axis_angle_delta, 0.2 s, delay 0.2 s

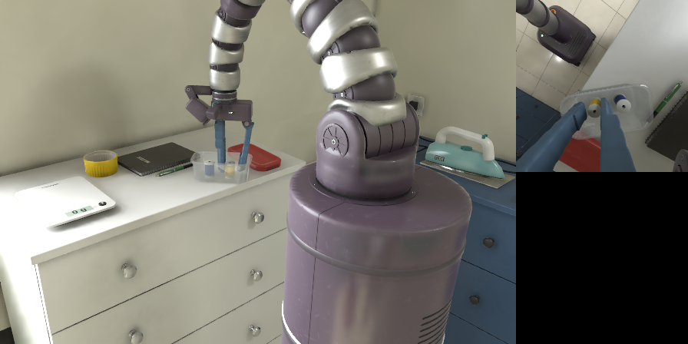R 553 -114 984, -1 1 -100, 73 69 0, 34. Camera -389 621 1486, 68 -62 -40, -67 -75 2

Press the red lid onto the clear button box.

position: 0.4 -0.3 4.1; rotation: 0.13 -0.16 0.98 2.5; gripper: 5.2
